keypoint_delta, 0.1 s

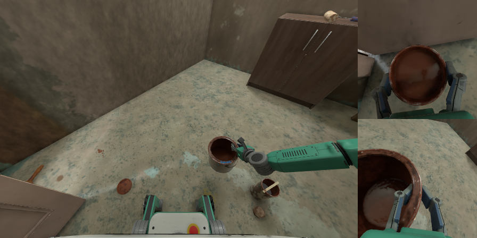R 342 652 367, -7 64 77, 97 -15 21, 9. L -664 918 -109, -53 82 22, 39 0 92, 105. Base. Head 0 48. Camera 1018, 0 75 67, 100 0 0

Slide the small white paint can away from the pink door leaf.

R502496499503498501487502498 L508499503512501498500501523 B500500500
